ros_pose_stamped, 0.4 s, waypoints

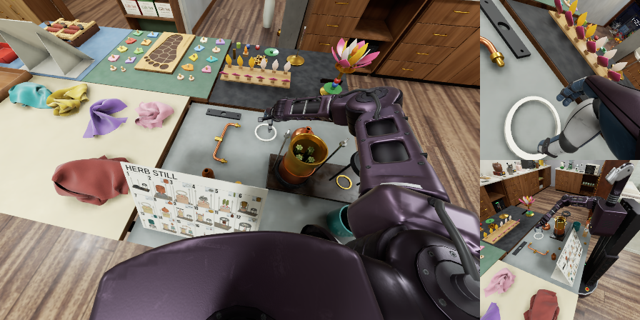R 614 -174 80, -2 0 -100, 100 2 -2, 62, tips 13 2 104, 20 76 105, 5 76 105, -8 34 56, -18 33 50. Base. Camera 117 -7 665, 47 -3 -88, -7 -100 0
pose: {position: {x: 0.6141, y: -0.1745, z: 0.0800}, orientation: {x: -0.699, y: -0.715, z: 0.005, w: 0.005}}
gripper: {position: 0.0618}
thumb: {thumb_x: 0.0126, thumb_y: 0.0020, thumb_z: 0.1043}
index: {index_x: 0.0196, index_y: 0.0763, index_z: 0.1053}
middle: {middle_x: 0.0053, middle_y: 0.0765, middle_z: 0.1051}
ring: {ring_x: -0.0084, ring_y: 0.0340, ring_z: 0.0558}
little: {little_x: -0.0182, little_y: 0.0326, little_z: 0.0499}
base: {forward: 0.0000, left: 0.0000, turn_left: 0.000}

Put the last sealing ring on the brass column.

pose: {position: {x: 0.6228, y: -0.1764, z: 0.0498}, orientation: {x: -0.708, y: -0.707, z: 0.000, w: -0.001}}
index: {index_x: 0.0196, index_y: 0.0764, index_z: 0.1053}
middle: {middle_x: 0.0052, middle_y: 0.0766, middle_z: 0.1048}
ring: {ring_x: -0.0085, ring_y: 0.0338, ring_z: 0.0563}
little: {little_x: -0.0178, little_y: 0.0323, little_z: 0.0491}
